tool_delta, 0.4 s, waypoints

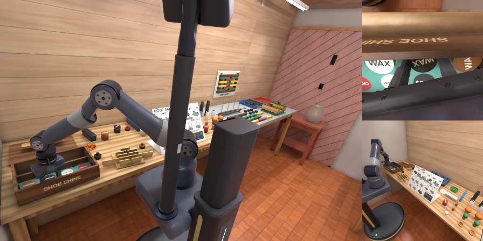R -505 656 651, 0 100 0, -55 0 -84, 48. Base. Camera 688, 5 39 92, 99 -12 0

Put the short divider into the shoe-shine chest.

R500500498500500500515 B500500500
